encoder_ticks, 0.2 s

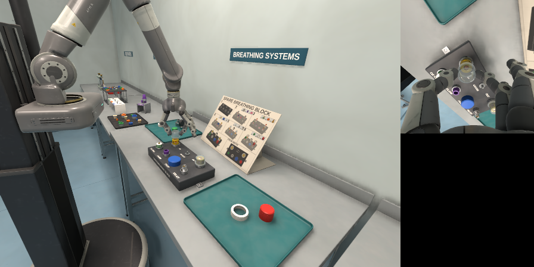R joints -16 28 -6 126 -3 28 16, 485 81 124, 4 -1 -100, 97 -26 4, 35, tips 0 -31 176, 30 95 176, 0 27 178, -30 95 177. Torso joints 849. Base. Camera 355 -786 487, 26 88 -39, 96 -27 4
1861,2369,1985,3483,2010,2364,2231,35,0,-31,176,30,95,176,0,27,178,-30,95,177,849,0,0,2048

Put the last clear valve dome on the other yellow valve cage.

1872,2382,1994,3481,2021,2351,2225,20,0,-23,174,30,96,176,0,16,175,-30,95,176,849,0,0,2048
